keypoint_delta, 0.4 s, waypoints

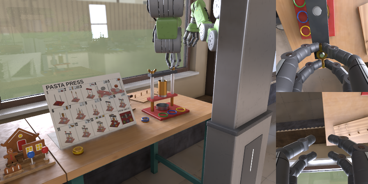R 364 125 1583, -13 97 20, -83 0 -56, 22, tips 18 -19 146, 18 19 147, -18 19 147, -18 -19 147. L 210 235 1338, 1 100 -1, -44 1 90, 0, tips 19 5 145, 18 -10 147, -18 -5 145, -18 10 147. Base. Camera 509, -1 28 96, 100 2 0

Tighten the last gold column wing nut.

R500500499504499504497499499i500500500m500500500r500499500 L500497500500500505503500496t500501500i500499500m500498500r500502500 B500500500
